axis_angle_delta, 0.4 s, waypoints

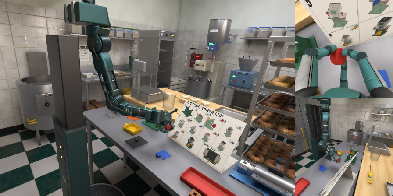R 429 -294 99, 59 -5 -80, -66 -59 -46, 26, tips 0 -31 151, 2 1 150, -27 16 151. Base. Camera -368 -886 634, 65 69 -32, 74 -67 6

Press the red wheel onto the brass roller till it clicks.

position: 4.7 6.8 2.0; rotation: 0.86 -0.31 0.41 21.3; gripper: 1.1; thumb: 0.0 2.9 -1.4; index: -2.3 -1.5 -2.1; middle: 3.2 -2.2 -2.0
base: 0.0 0.0 0.0
